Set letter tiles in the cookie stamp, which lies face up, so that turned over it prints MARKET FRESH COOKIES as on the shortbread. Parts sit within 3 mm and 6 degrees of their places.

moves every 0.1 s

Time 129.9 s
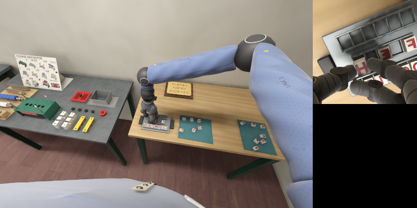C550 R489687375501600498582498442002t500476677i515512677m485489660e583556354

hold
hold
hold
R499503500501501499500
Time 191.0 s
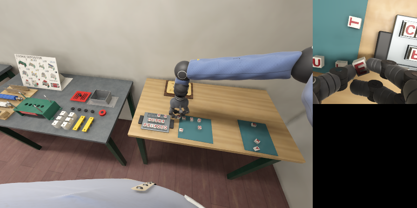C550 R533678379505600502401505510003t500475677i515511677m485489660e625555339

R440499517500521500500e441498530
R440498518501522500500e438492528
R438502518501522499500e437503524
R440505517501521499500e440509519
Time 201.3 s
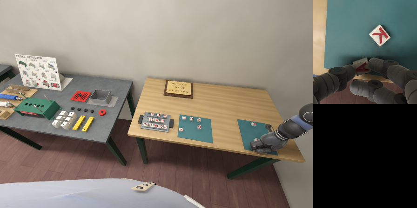C550 R656693324501600500599500488005t500474676i515515678m485489660e692544243

R499497499t500503500
R499491499e501506494
R497484500500501499500t500502500e503509487
R492477502500503499500e503511487
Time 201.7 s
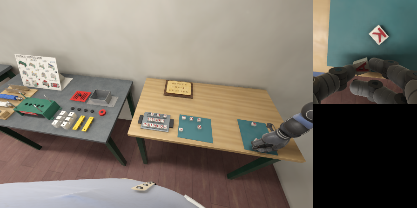C550 R655689324501600500599499487005t500474677i515515678m485489660e693546240

R485474506500505499500e501505497
R474476510500510499500
R463480516500514499500
R453487520500518499500
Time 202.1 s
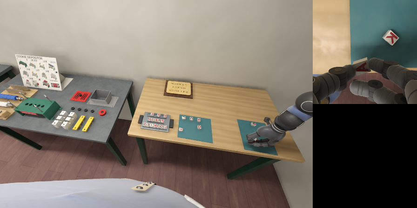C549 R644680330502600501596498472005t500474677i515515678m485489660e692547245

R446493523500520499500e487495552
R442497523499522499500e483494559
R440497524499523499500e478498563
R439499524499523499500e475504562
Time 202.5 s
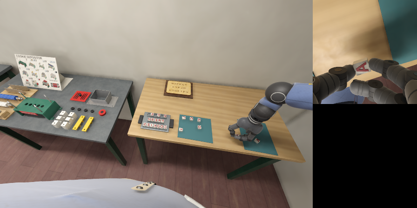C550 R620679339504600498582496443005t500474677i515515678m485489660e685545269

R438498525500523499500e473505559
R438499525500524499500e469507559
R439499525500524499500
R438497526500524499500
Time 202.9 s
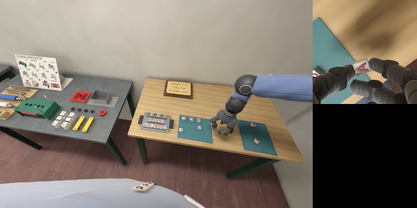C550 R595680350504600497558495419005t500474677i515515678m485489660e672547294

R438500524499524499500
R439498525499524499500
R439499526499524499500e457509548
R440499525499523499500e455508545
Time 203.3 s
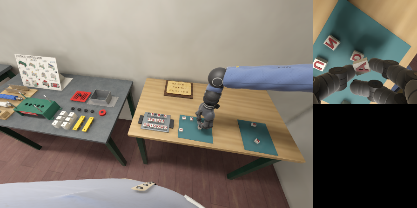C550 R570679360504600493527492404005t500474677i515515678m485489660e655551316

R440498524500522499500
R441498524500523500500e453495540
R442500523499523500500
R441498525499523500500
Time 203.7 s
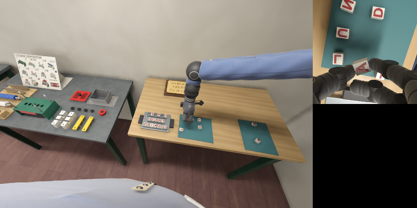C550 R546678371502599490495490401005t500474677i515515678m485489660e634550333

R441499524499523500500
R440501526500523500500
R439503525500523500500
R444506522500521500500
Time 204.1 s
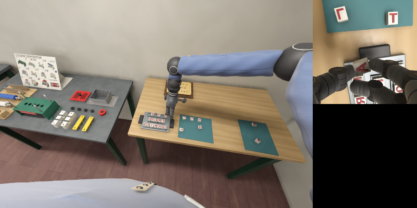C550 R522679381499599488462489408005t500474677i515515678m485489660e615558344

R453509519500518500500e452486521
R467511513500513500500e463484515
R478509509501508501500e479498508
R489509503500505501500
